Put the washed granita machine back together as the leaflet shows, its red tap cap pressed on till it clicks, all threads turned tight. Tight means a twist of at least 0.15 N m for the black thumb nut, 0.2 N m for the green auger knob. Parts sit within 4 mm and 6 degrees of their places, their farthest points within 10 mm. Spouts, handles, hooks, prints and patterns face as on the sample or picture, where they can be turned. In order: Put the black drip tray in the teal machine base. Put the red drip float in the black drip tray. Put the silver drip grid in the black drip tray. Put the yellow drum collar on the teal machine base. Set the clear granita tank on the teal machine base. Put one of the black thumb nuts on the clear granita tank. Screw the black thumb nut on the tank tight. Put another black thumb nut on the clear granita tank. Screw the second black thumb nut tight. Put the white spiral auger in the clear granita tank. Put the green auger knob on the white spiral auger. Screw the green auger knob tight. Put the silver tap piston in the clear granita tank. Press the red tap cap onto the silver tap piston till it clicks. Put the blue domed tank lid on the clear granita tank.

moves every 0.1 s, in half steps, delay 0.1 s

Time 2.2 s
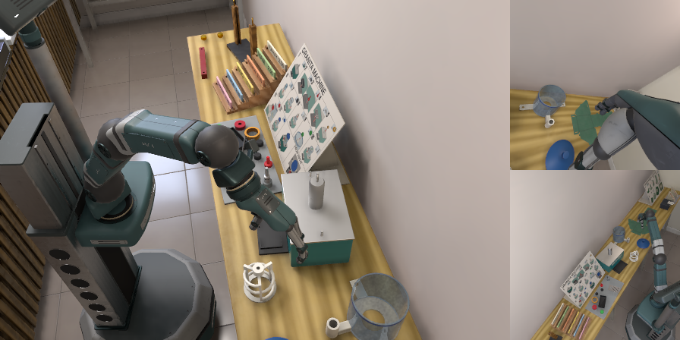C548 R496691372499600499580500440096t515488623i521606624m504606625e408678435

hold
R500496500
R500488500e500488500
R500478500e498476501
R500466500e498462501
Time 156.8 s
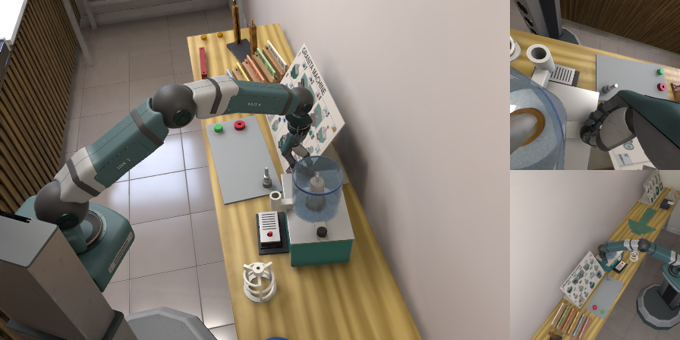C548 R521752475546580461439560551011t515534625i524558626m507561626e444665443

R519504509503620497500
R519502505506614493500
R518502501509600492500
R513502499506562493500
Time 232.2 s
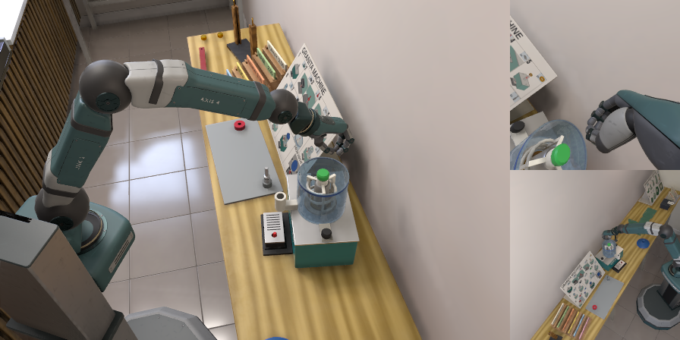C548 R531705447516598491591489540022t517531622i523568624m506568624e418626416

R459538500468464503500
R470560500478474500500
R482572499486484502500
R489572500492490501500
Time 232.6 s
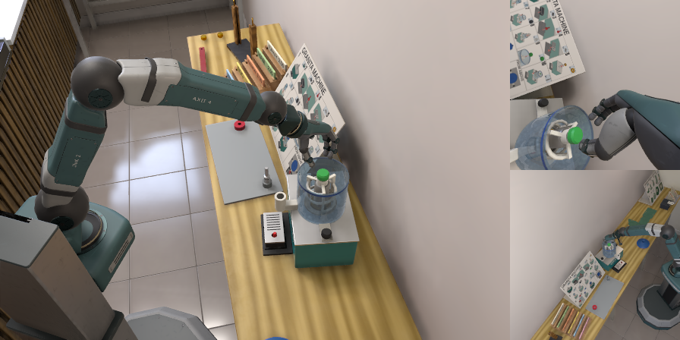C548 R525714447519596478581498559038t516521624i524574626m506573625e417625416

R494556501496494500500
R496538500t500505501i500494500m500495500
R497520499m500499500
Ri500494500m500499500
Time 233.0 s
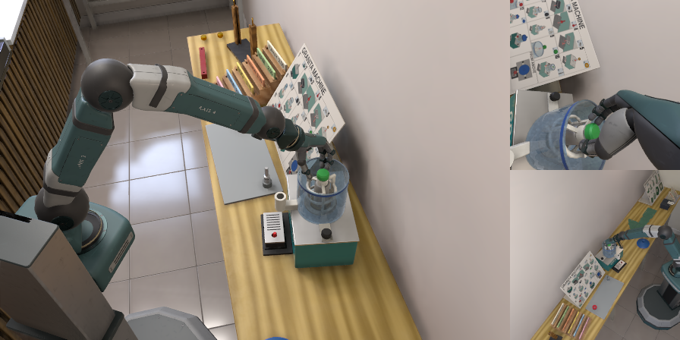C548 R524723447520595476579499562036t516522624i524571626m506574625e421627418

Rt500506500i500493500
Rt499506499i500494499m500500501
R499508498t499506499i500493499m500500501
Rt500505500i500494500m500499500
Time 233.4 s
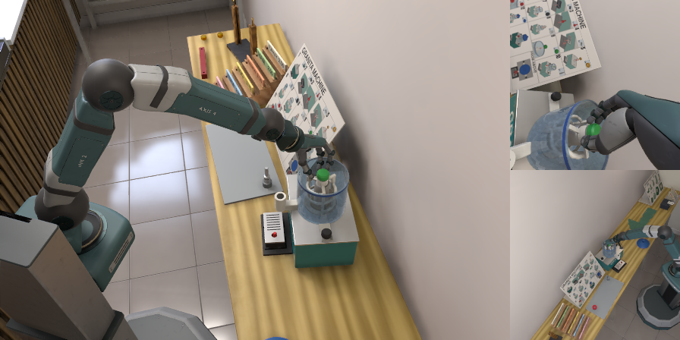C548 R524725447520595476579499562025t515530624i524562625m506577626e421628418

Rt500503500
R499498498t500503500i500496500
Rt500504500i500494500
Ri500494500
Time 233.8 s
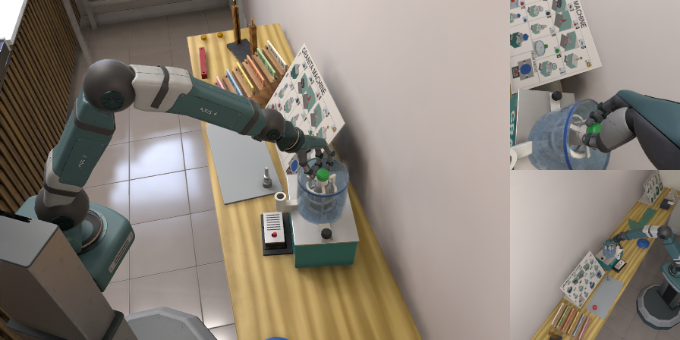C548 R524725447519595476579499562019t515533624i524557626m507577626e421628418

Rt500504500i500494500
Rt500504500i499495499
Rt500504500
R501500497501502502500t500504500
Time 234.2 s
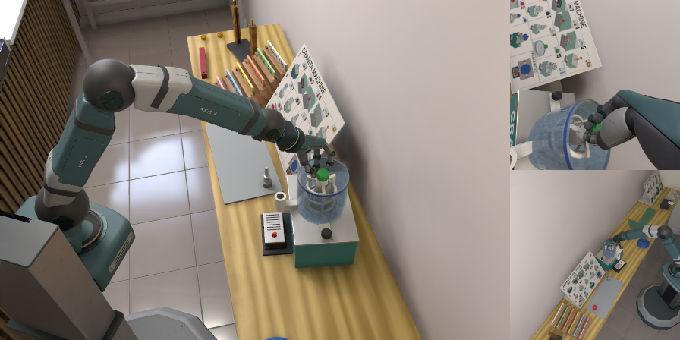C548 R524725447519595476579500562012t515537625i524551625m507577626e421628418

R501500497507512506500t500506498i499497499m500495499
R503498497515524511500t502519491i497491496m499488496
R505498496520530511500t504531483i496485492m499481493
R504500494520530511500t504533481i496484492m499479493
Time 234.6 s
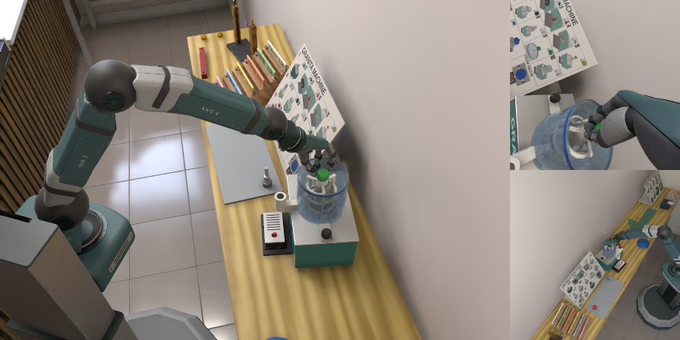C548 R524725447512598481585500553006t515542623i523549625m507577625e422628418

R502498490519530509500t505530483m499481494
R503498488519530509500i497484492
R503498488513520505500
hold
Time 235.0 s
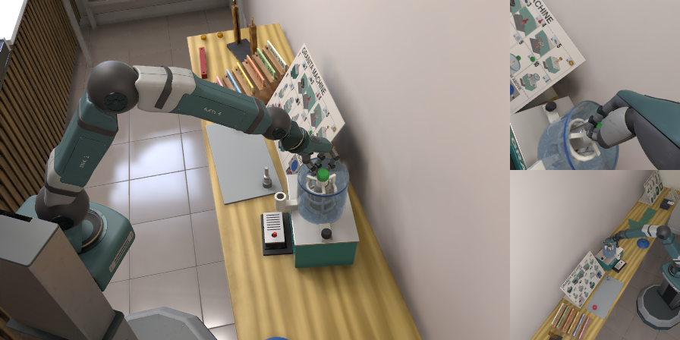C548 R524725448503600493594499535003t514544622i523548624m508576624e423629417

hold
Rt505528484
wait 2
Rt503515493i497492497m498490498
R500496485t500499500i500499500m500499500
Rt500498500i500502500m500502500
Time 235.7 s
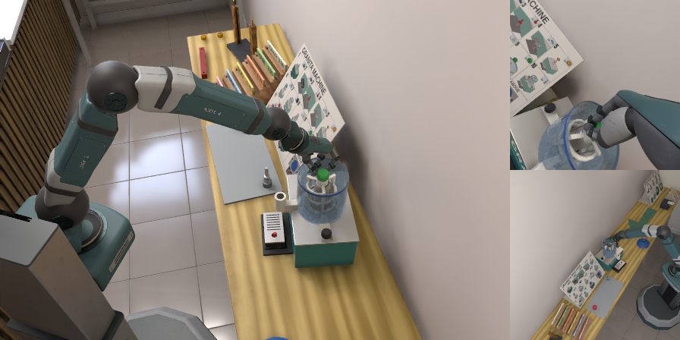C548 R524725448503600494594499534003t515544622i524548625m509576625e423629417

R502498488498500501500t499496500i501506501m500503500
R501500491488484497500t499485501i501513500m499509500
R498500496476468490500t500478501i501518501m498512500
R496500500472458486500t500477501i499519500m498512500
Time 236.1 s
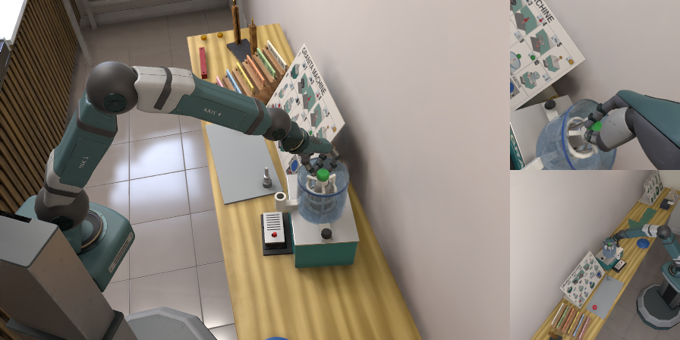C548 R524725446506599489591500541020t515535623i525556625m509583625e423629417

R496500502473460483500t501501501i499502501m497496500
R498502501482474488500t500505501i499494500m498495500
R498504501t500507500i499494499m499495500
Rt500505500i499492499m500495500
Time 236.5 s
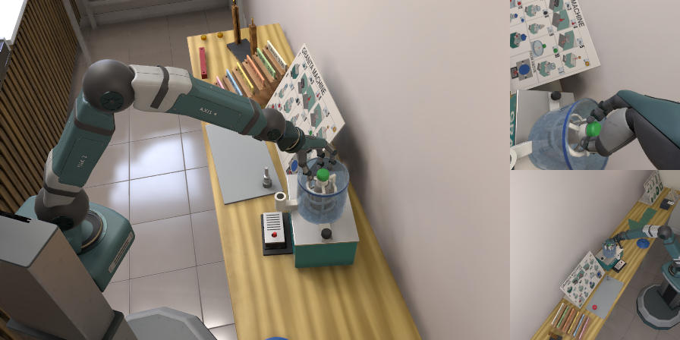C548 R524725446519595476579500561031t515528625i524562626m506585625e421628418

R500500500500500500500t500504500i499493500m500495500
Rt500503500i500495500m500495500
R500500500t500503500i500494500m500495500
Rt500504500i500492499m500495500
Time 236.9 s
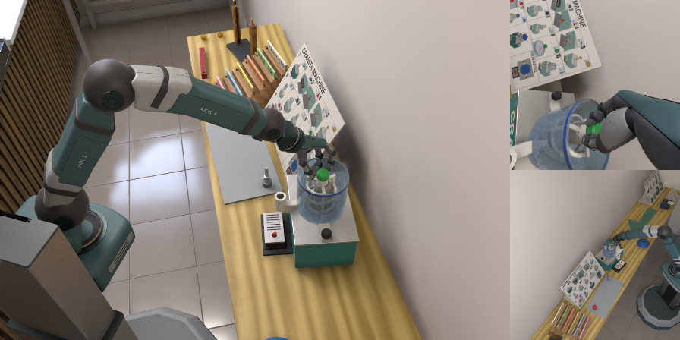C548 R524725447519595476579500561023t515531624i524558626m506580625e421628418

Rm500495500
Rt500504500m501500500
R499500498501502502500t500504500m500501500
R501500497507512506500t500504500
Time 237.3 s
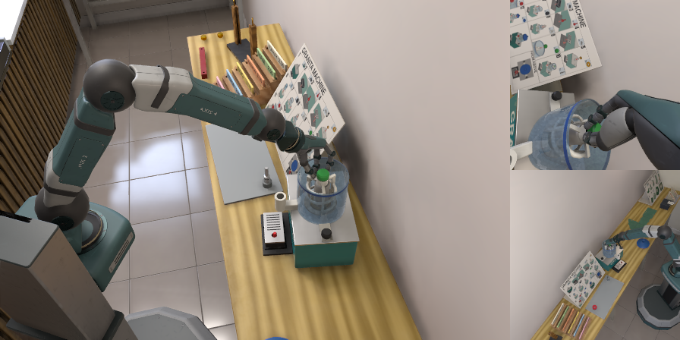C548 R524725447519595476579500561015t515535624i524551625m507578626e421628418

R504498498515522509500t500504500
R503498497520528511500t500504500
R503498497520530511500t500502500
R502500495520530511500t501513495i498494498m499492498
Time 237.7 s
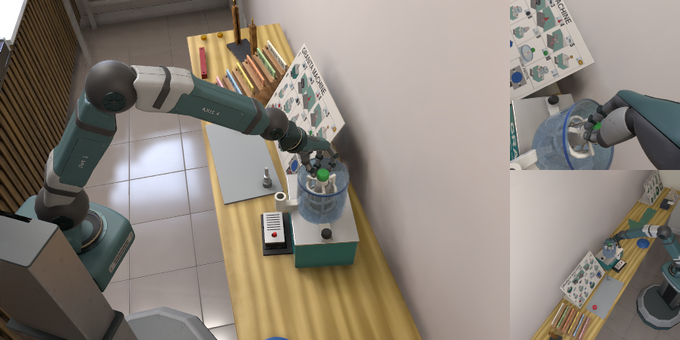C548 R524725447509598484588499548012t515539625i524551625m507580626e422628418

R504500494519528509500t503526487i496487494m499484496
R502500495511518506500t504531482i495484492m499480494
Rt505532481i495484491m499480494
Rt505531482i495485492
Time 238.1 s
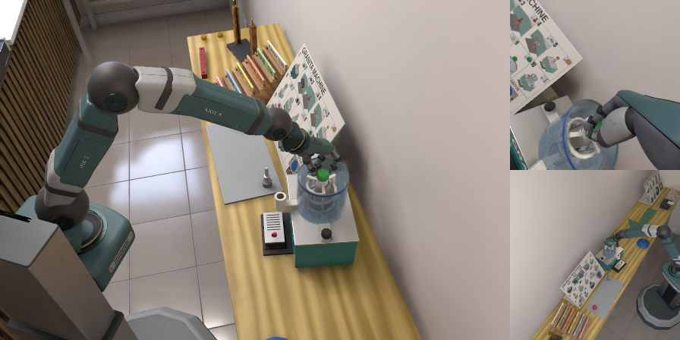C548 R524725447502600494594500534005t515544623i523547624m507580625e423629417

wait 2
R501496493t503516493i497493497m500490498
Rt500499500i499500500m500499500
Rt500498500i500502500m500502500
R500496496499498498500t500496500i501503499m500504500
R499498498489482494500t500485500i502515500m499510500
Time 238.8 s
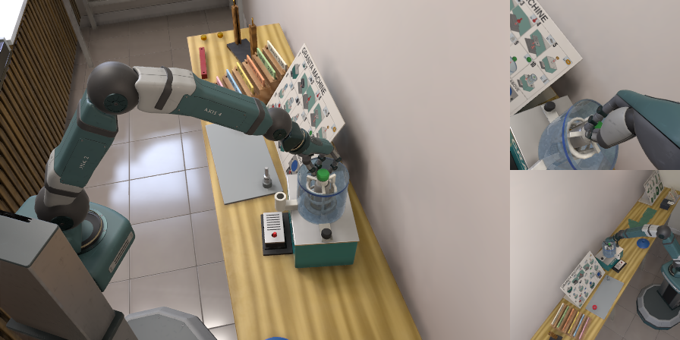C548 R524725447502600494594500534009t515541623i523549625m507581625e423629417

R498498501477466488500t500482501i501518501m499513500
R497500503471456484500t500483501i500522501m500507500
R497502503471458484500t500503501i500502502m500495500
R496502502482472488500t500505500i499497500m500495500
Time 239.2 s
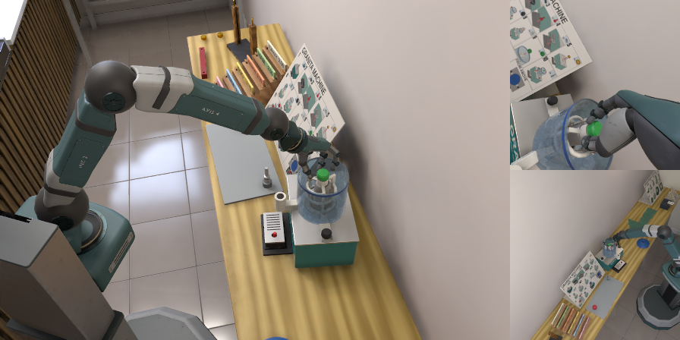C548 R524725446512598482586499551039t515525624i525566625m506593625e422628417

R498502501i499496500m500495500
Rt500505500i499493499m500495500
Rt500502500i500495500
Ri500496500m500495500
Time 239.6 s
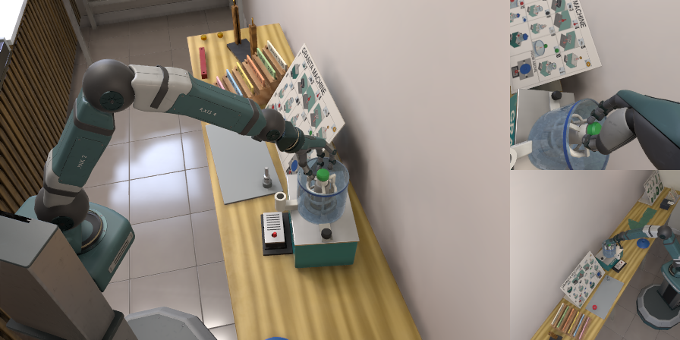C548 R524725446519595476579499562029t515531624i524563625m506586625e421628418

Rt500503500i500495500m500495500
Ri500495500m500495500
Ri500494500m500495500
Rt500503500i500493499m500495500
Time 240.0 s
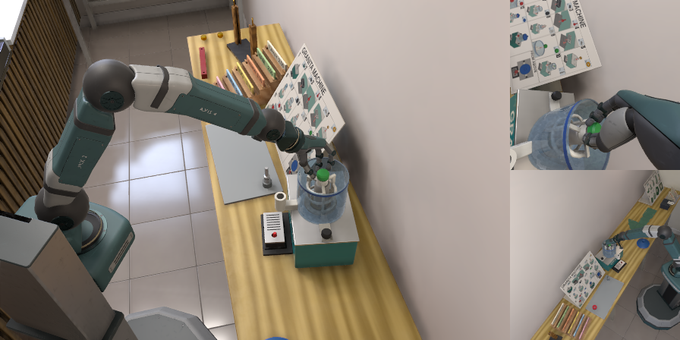C548 R524725447519595476579499561019t515534624i524557626m506579625e421628418

R499500498501502502500t500503500i499493499m500495500
R501500497507512506500t500503500m500501500
R503500497515522511500t500504500m500501500
R503500497518528512500t500499500i499500500m500499500
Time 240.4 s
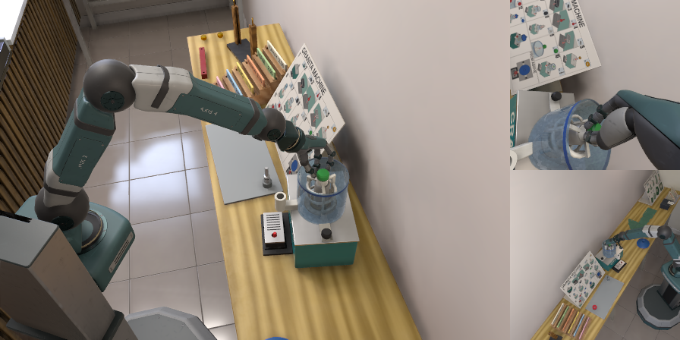C548 R524725447516596479582499557013t515537624i524551625m507578626e422628418

R503500497520530511500t501513495i498494498m500491498
R502500495520530511500t503525488i497488494m499483495
R501500493519528509500t505534481i496483491m499478493
R501500491513518505500
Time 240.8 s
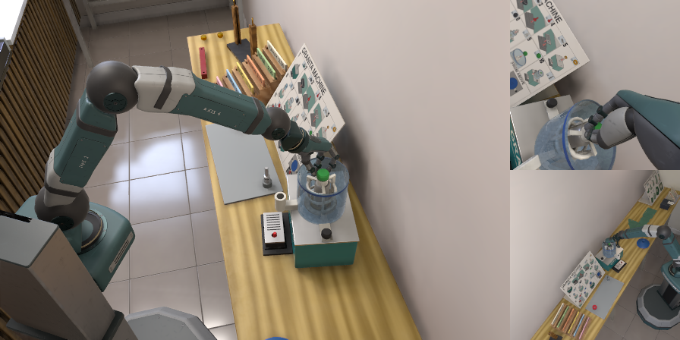C548 R524725447506599489591500541007t515541623i523549625m507578625e423629417

R501498491505508502500t505529483i496486492
R502498488t506528484
hold
Ri497485492
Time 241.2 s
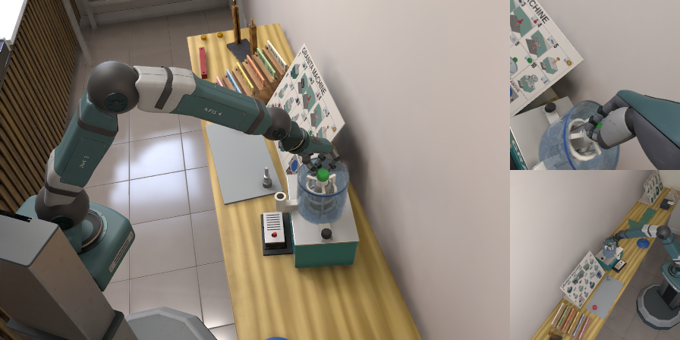C548 R524725448503600494594499534004t514544622i522548624m508577625e423629417

Ri497484492
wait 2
Rt502515493i498493497m498490498
R501496487t499500500i500501500m500499500
R500496489t500498500i500503500m500502500
R501496491498498501500t499496500i500504500m500503500
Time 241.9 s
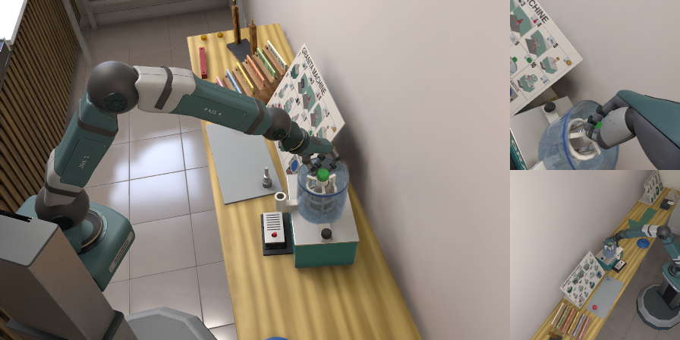C548 R524725447503600494594500534007t515542622i524549624m509579625e423629417

R499498494490484496500t499485501i500513500m499508500
R498500496478468490500t500478501i500520501m498511500
R496500502471456484500t500478501i500521501m498510500
R499500503471458482500t501501501i500503502m498496500
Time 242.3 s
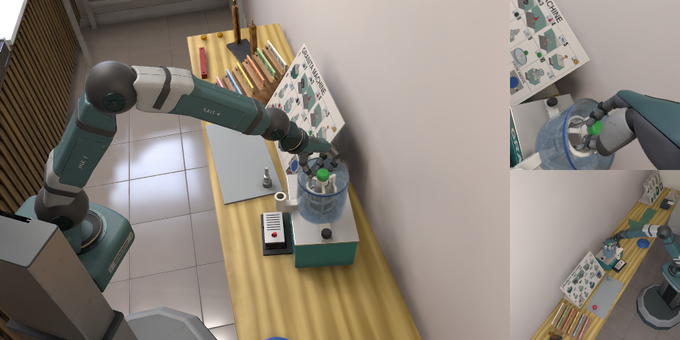C548 R524725446509598485588500547034t514526624i524562624m508589625e422628417

R499502503482472488500t501505501i500497501m499495501
R498502501t501506500i500495500m500495500
Rt500505500i500493499m500495500
R500500500500500500500i500493500m500495500
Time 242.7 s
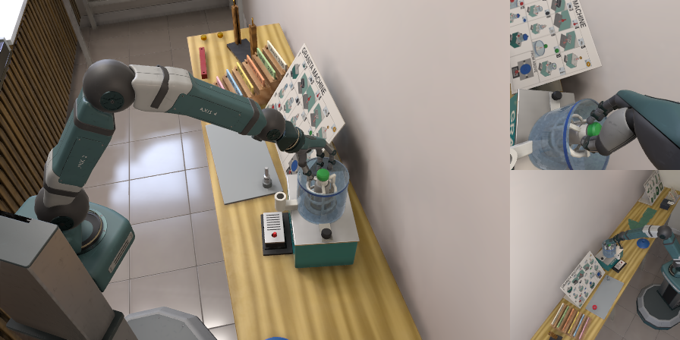C548 R524725447519595476579500561031t515528624i524563626m507585625e421628418

R500500500t500502500i500494500m500495500
Rt500503500i500494500m500495500
Rt500503500i500493499m500495500
Ri499493499m500495500
